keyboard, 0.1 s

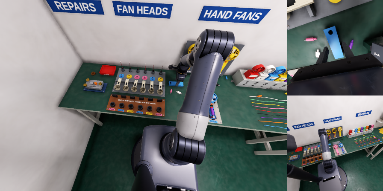R 275 702 531, 0 100 0, 10 0 99, 47. Base. Camera 743, 0 87 49, 100 0 0

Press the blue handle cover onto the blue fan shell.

> f7
